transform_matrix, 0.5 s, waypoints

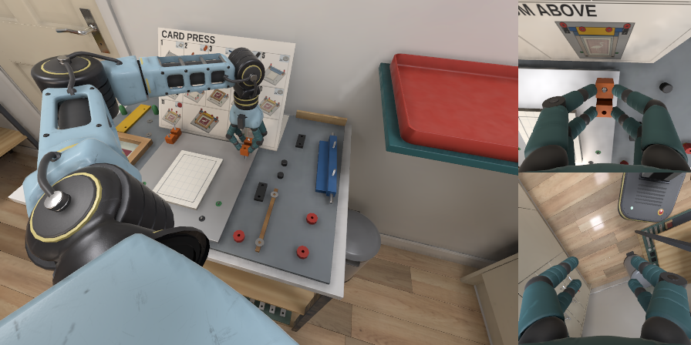R 336 -324 153, 0 0 -100, -13 99 0, 70, tips 19 -43 131, 19 43 131, -19 43 131, -19 -43 131. L 418 443 70, -2 2 -100, 52 -86 -3, 17, tips 19 16 129, 19 -16 130, -19 -17 130, -19 16 130. Base. Head 47 50. Camera 105 57 530, 44 47 -77, 73 -68 0
right matrix: -0.992 -0.128 -0.004 0.336 -0.128 0.992 0.004 -0.324 0.003 0.004 -1.000 0.153; gripper: 0.070; thumb: 0.019 -0.043 0.131; index: 0.019 0.043 0.131; middle: -0.019 0.043 0.131; ring: -0.019 -0.043 0.131
left matrix: 0.857 0.515 -0.017 0.418 0.515 -0.857 0.024 0.443 -0.002 -0.029 -1.000 0.070; gripper: 0.017; thumb: 0.019 0.016 0.129; index: 0.019 -0.016 0.130; middle: -0.019 -0.017 0.130; ring: -0.019 0.016 0.130
base: 0.000 0.000 0.000
head: 0.818 0.872

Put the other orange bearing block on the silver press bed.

right matrix: -0.993 -0.115 -0.009 0.336 -0.115 0.993 0.002 -0.325 0.008 0.003 -1.000 0.152
left matrix: 0.857 0.515 -0.016 0.418 0.516 -0.857 0.023 0.443 -0.002 -0.029 -1.000 0.055; gripper: 0.002; thumb: 0.019 -0.015 0.111; index: 0.019 0.031 0.088; middle: -0.019 0.030 0.090; ring: -0.019 -0.030 0.091
head: 0.807 0.872
